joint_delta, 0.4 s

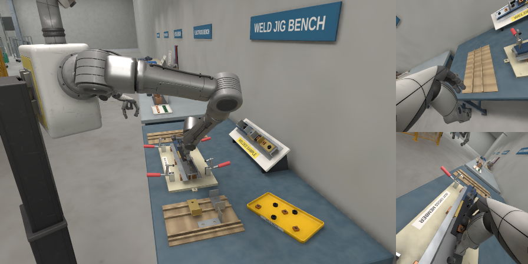R joints 71 42 -116 104 7 -21 75, 528 -32 69, 1 0 -100, 45 89 0, 13, tips 16 31 122, 18 71 123, 7 49 68, -11 46 61. L joints -9 82 -20 122 35 -45 57, 493 501 186, 0 0 -100, -100 -8 0, 50, tips 13 -18 134, 26 -83 136, 7 -84 136, -11 -44 71. Torso joints 914. Base. Camera -136 -964 649, 58 73 -36, 77 -63 -3

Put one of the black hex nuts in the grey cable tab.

R529537501557521463519499t500500500i500500500m500498509r500497508 L499500501501499500501499t500500500m500499500r500500499 B500500500
